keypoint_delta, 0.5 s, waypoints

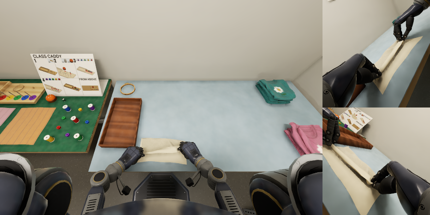R 112 705 196, -28 90 34, -39 -43 82, 0, tips 13 42 124, 23 51 126, 4 53 125, -12 48 122, -28 50 110. L -109 705 165, 33 90 30, -50 43 -75, 0, tips 13 -49 124, 22 -49 125, 4 -52 127, -13 -47 122, -28 -50 109. Base. Head 0 55. Camera 731, 0 82 57, 100 0 0

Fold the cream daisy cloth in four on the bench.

R488488524545521406508517484t502476500i498524499m501522499r500527499l500526500 L514490519444521415488517485t502531500i498474501m501478497r500473500l501473500 B500500500
